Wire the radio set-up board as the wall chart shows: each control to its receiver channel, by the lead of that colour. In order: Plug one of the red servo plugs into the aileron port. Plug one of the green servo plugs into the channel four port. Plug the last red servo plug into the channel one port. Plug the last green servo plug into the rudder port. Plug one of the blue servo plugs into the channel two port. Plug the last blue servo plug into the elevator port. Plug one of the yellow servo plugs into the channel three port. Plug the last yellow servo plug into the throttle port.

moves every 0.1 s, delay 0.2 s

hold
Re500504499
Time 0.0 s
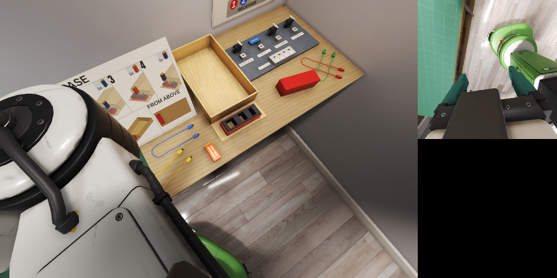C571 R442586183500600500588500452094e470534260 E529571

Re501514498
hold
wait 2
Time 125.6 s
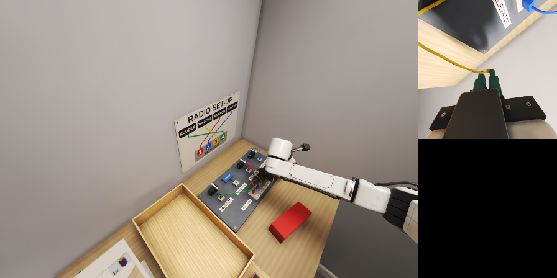C538 R595638387549575545470466589012e616584294 E455538

R441475480504515532500e482523492
R441479480502516532500e477526493
R443485480500517533500e473528492
R446491481498517533500e471529488
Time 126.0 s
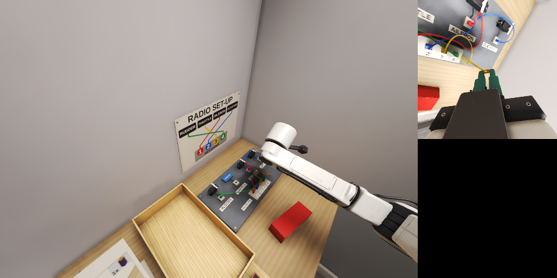C538 R568624378517588543513454588012e609596288 E455538

R450501483496516532500
R455514485495515531500
R463531487494515530500
R471544490494513526500
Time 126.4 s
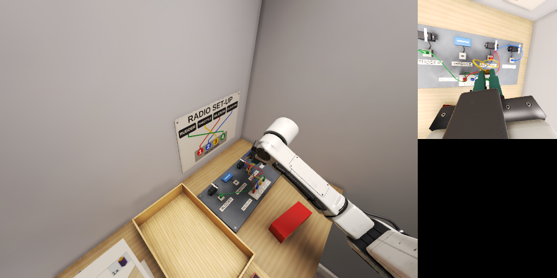C538 R546622370484590539552474581012e595608281 E455538

R482546494496508517500e470522468
R492540497498504507500
R498528499499501502500
R499518499
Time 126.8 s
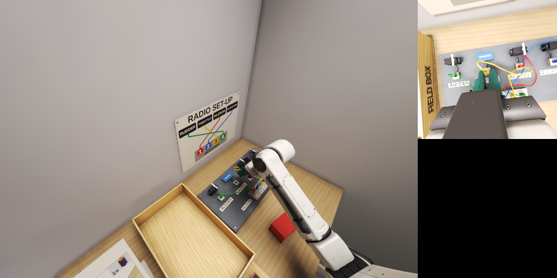C538 R535640366462585537568499573012e583618267 E455538

R500510499
R500505500
hold
R501500500
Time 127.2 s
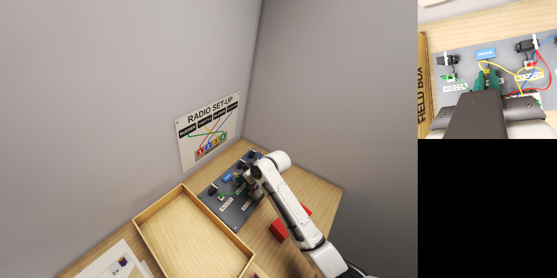C538 R535647366461585536569500573012e580620265 E455538

hold
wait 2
R500503500
R500507500
R500508500
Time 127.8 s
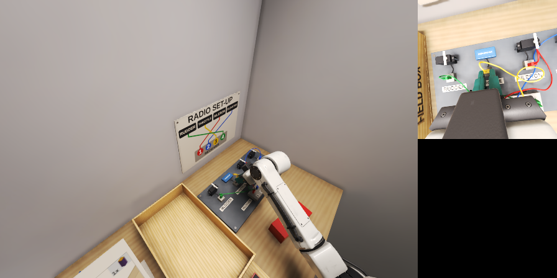C538 R535647366461585536569500573012e580620265 E455538

R500507500
R500505500
R500503500
R500502500
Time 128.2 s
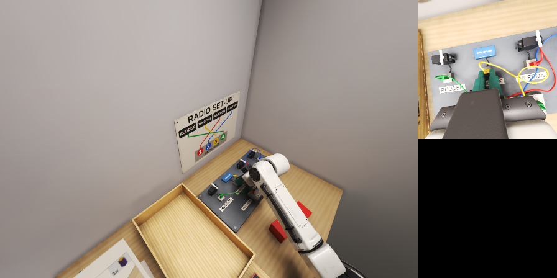C538 R535650366461585536569500573012e579620264 E455538

R500502499
R500502497
R500501496
R501502500
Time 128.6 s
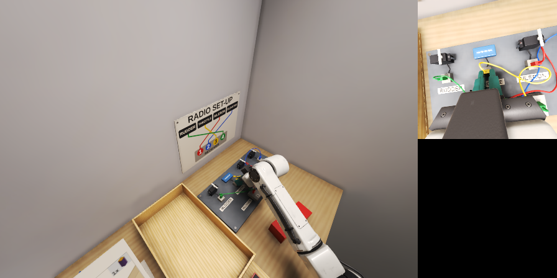C538 R535651366461584537569500573012e579620264 E455538

R501502504
R501503502
R500504498
R500505497
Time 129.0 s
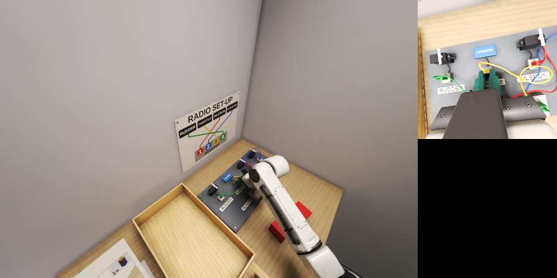C538 R535652366461585536568501573012e579620264 E455538

R500506498
R500507499
R500507499
hold
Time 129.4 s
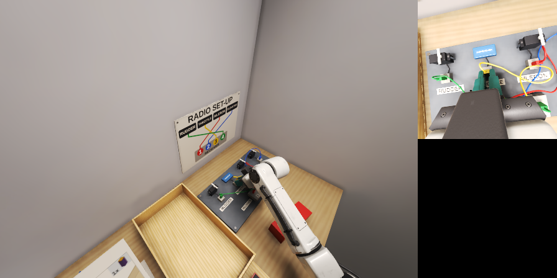C538 R535652366460584538569500573012e577621263 E455538

hold
R501502499
R501500500499500499510
R500500500499500499509
hold
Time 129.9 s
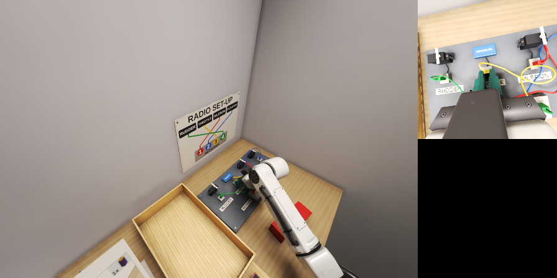C538 R535653366460584537569500573012e578621263 E455538

hold
hold
hold
R501498500
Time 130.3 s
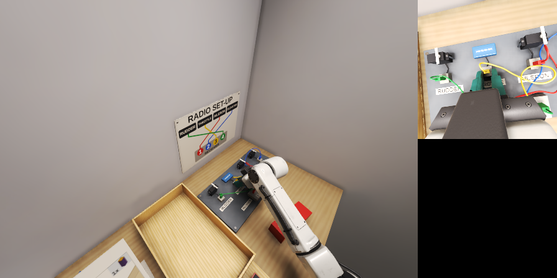C538 R535653366461585537569500573022e578621263 E455538

R502492498
R503485497e505499501
R504478496e508498502
R505472496e510496504
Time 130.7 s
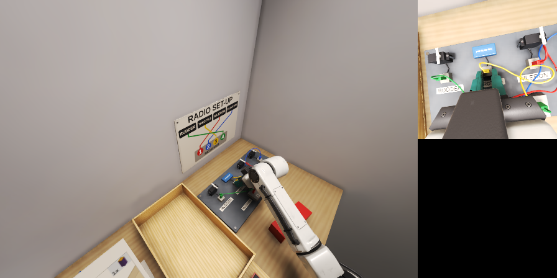C538 R535651365461585537569500573021e579620263 E455538

R504464496e512494508
R504457496e517492514
R506449496e522488520
R509444496499500499527e526483524
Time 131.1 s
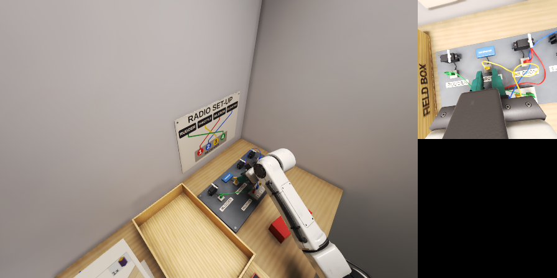C538 R537640364461585537569500573021e582619265 E455538

R518446493498500498500e528480523
R527456489497500498540
R539484486497500497540
R545512485496499497540e521497477
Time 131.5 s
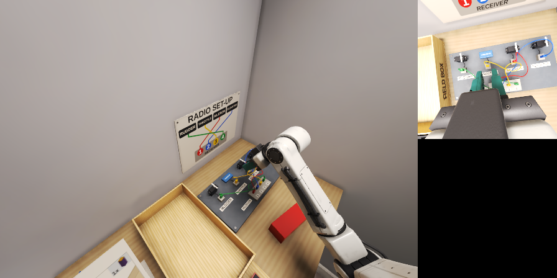C538 R541618362463586536569500572021e592613274 E455538

R540525486496499497540e518500472
R533524489497500498533e509502476
R521517492498500498500
R515510495
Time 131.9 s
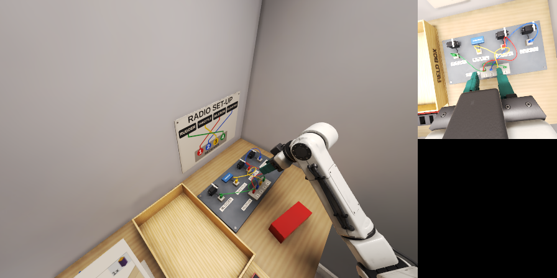C538 R558618356467589532569500573046e600611268 E455538

R508504497
R504501499
R502500500
hold
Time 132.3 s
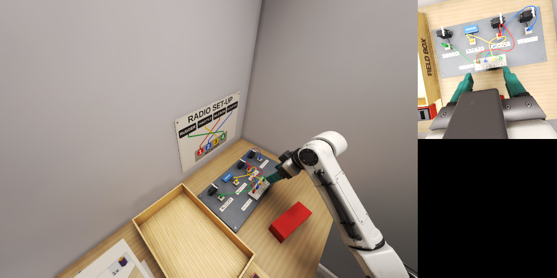C538 R565623354468590530569500573070e601612263 E455538

hold
hold
hold
hold
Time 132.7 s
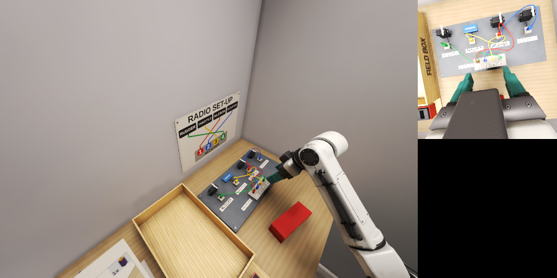C538 R566623354468590530569500573070e601612263 E455538

hold
hold
hold
hold
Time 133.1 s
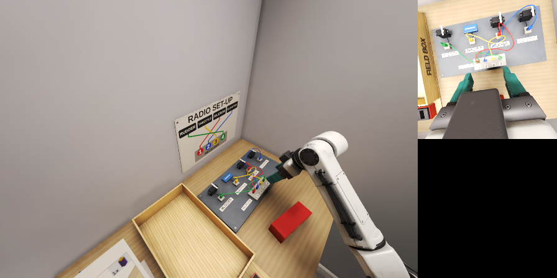C538 R566623354468590530569500573070e601612263 E455538

hold
hold
hold
hold
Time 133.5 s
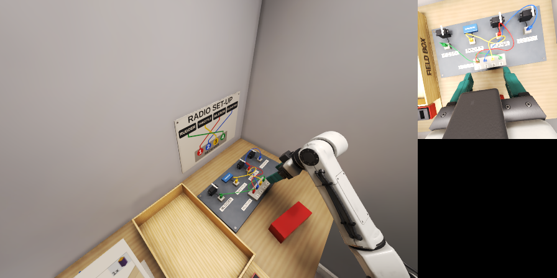C538 R566623354468590530569500573070e601612263 E455538

done
